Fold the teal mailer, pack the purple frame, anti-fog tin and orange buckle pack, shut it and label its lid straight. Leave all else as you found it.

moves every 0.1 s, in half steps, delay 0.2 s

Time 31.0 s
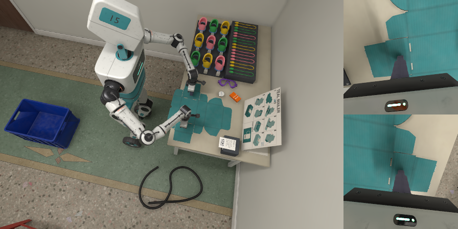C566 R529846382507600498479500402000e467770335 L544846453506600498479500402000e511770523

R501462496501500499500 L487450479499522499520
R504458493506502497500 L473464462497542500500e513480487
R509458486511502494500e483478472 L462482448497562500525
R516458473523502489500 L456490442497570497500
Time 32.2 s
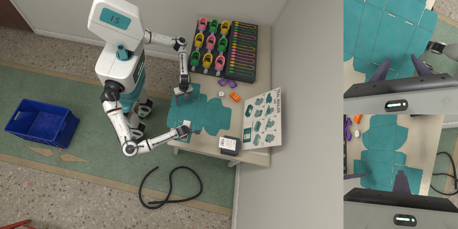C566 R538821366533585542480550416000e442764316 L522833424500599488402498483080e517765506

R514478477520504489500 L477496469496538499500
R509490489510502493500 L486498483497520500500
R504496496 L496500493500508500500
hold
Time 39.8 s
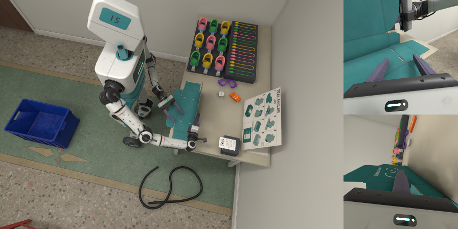C566 R553821399527518594496598482000e463786344 L517841398562538431430486430087e456814517

R469488508493494504500
R459494510487494504500
R455504508484496504500
R453514510484498504500
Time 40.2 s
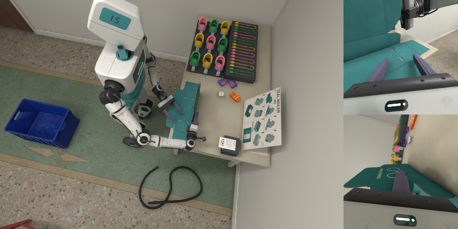C566 R548819400524523594495597478000e457786338 L517841398561538431430486430087e457814517

R456520510486498506500
R458526508486498506500
R460530508487500504500e470494476
R465534507489500503500
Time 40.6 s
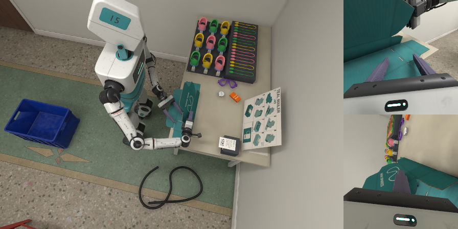C566 R538821402522535591492594466000e449786332 L517841398561538431430486430087e457814517

R473528504492498503500
R480522503
R487516501499498501500
hold
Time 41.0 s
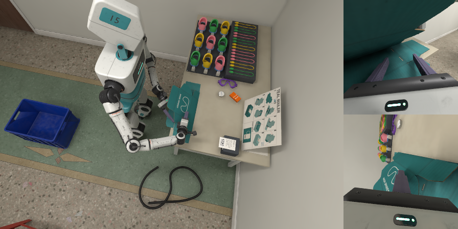C566 R532827404522542588491591459000e445785329 L517841398561538431430486430087e457814517

R496506499499498501500
hold
hold
hold
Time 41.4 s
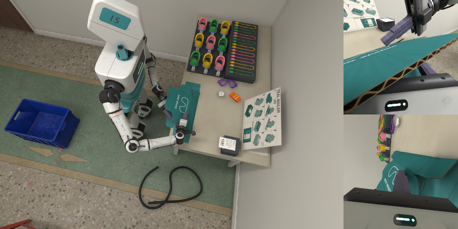C566 R531828404522542588491591459000e444785329 L517841398561538431430486430087e457814517

hold
hold
hold
hold
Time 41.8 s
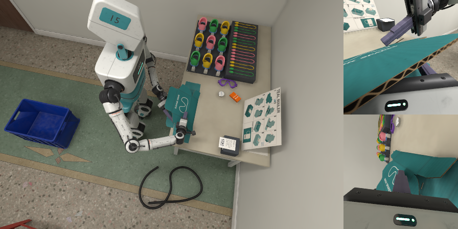C566 R531828404521542588491591459000e444785329 L517841398561538431430486430087e457814517

hold
hold
hold
hold
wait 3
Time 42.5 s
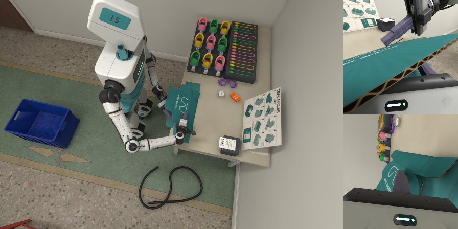C566 R531828404521542588491591459000e444785329 L517841398561538431430486430087e457814517

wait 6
R503500497
R524480493508498500500
R551462486518500496500
R578464482524504493500
R591474480528508492500
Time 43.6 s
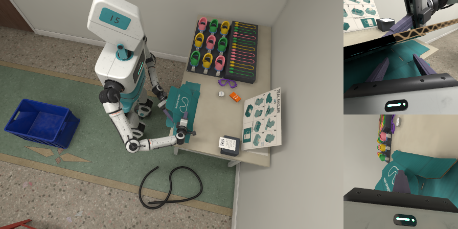C566 R534825403521538590491593463000e448786332 L517841398562538431430486430087e457814517

R591488472523512492500
R582508449507518493500
R558514422492518497500
R517504395482510501500e503464466
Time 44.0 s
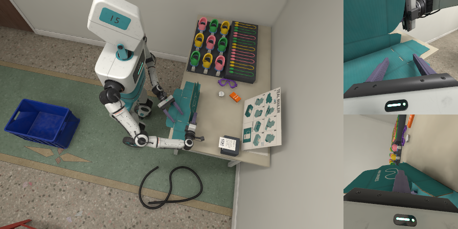C566 R552821397529521594495598480000e462786343 L517841398562538431430486430087e456814517

R488490377479504504500e487458445 L499510504500498506494
R475486373477500506500e489454449 L499494504
R461492387476498507500e477460452 L503480506503500508480
R434502422473494510500e442474439 L513470510507504513500
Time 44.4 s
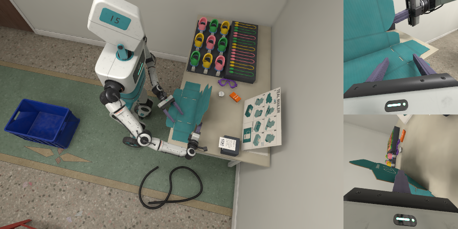C566 R554821374534533588492594468000e462777335 L517841398562538431431485429087e457814517

R408514456470492513500 L518474518511506517465
R393524488469490514500 L523486523517506520500
R385530512469490514500 L524498527520508523460
R384532531470490513500 L527504530521508527472
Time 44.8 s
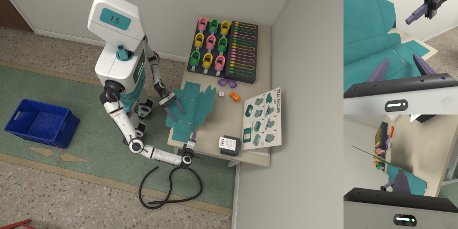C566 R539822359528553580487584448000e445773321 L520836401556549433430483430078e470810520

R385534544475492508500 L530502533521508527477
R397534563483496503500e421466472 L530502533523510528500
R408534580490500496500 L528504531523510528487
R412534587494502494500 L528504526521508527500
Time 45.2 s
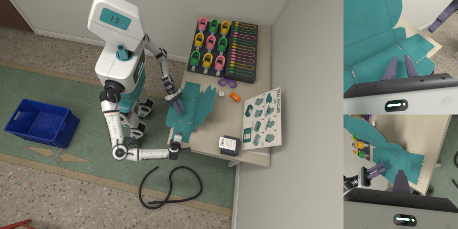C566 R514830366519571567484570430000e425766312 L526836408540568439430481432024e486801522

R415534587496502493500 L528504520518506530497
R431532589493502490500 L527504513511500531500
R447528592490504487500 L527506507504496530493
R466524590489506486500 L525506503500494528500
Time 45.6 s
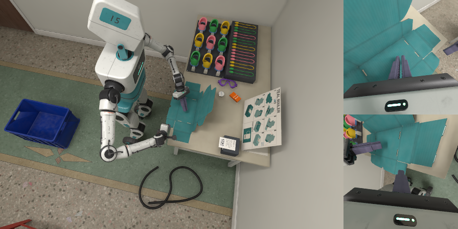C566 R495837385524574563486566427000e415763310 L533837413521583449430476432007e497794518

R484520586489506486500 L521506499499494527500e521484482
R500518582486506486500e506590540 L521506499500494523500
R506514571486508486500e496598552 L521506499500496520500
R504512558489508486500 L516504499499496518500
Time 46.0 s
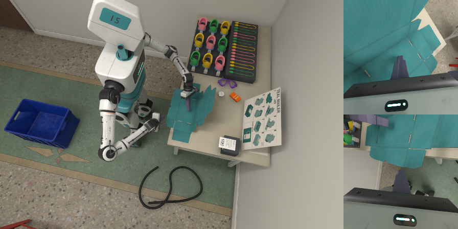C566 R488842405534576555490561422000e416775315 L538838414505586450440462429000e501790513

R504508538493504490500 L510502499500496511500
R504504518496502496500 L506502500500498506500
R501502507
R499502501
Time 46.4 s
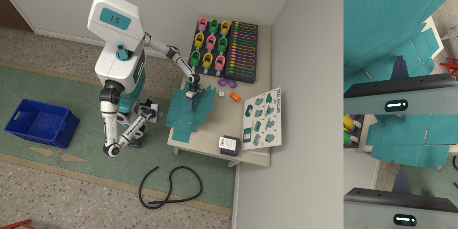C566 R489844416543577548491556418000e415787324 L541839413497586449446456428000e503789510

L500500500
hold
hold
R503504500 L500504500
R508510503 L500510500
